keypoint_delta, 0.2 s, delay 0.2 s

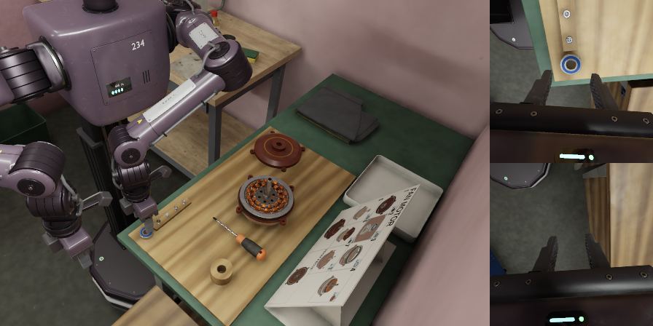R -311 751 404, 0 100 0, 70 0 -71, 39. L -213 842 565, 0 100 0, 64 0 -77, 55. Base. Camera 924, 6 72 69, 100 -8 0

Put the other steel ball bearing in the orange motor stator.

R500500500500500500500500500 L500543500 B500500500
